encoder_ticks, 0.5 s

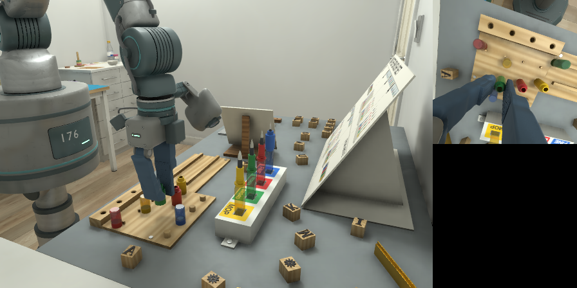R joints 18 50 93 0 36 -18, 599 -181 58, 1 0 -100, 0 100 0, 20. Torso joints 250. Base. Camera 915 -613 336, -40 85 -34, 91 42 -2
2249,2618,3111,2049,2456,1848,20,250,0,0,2048

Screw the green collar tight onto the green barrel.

2220,2536,3059,2044,2591,1482,14,250,0,0,2048
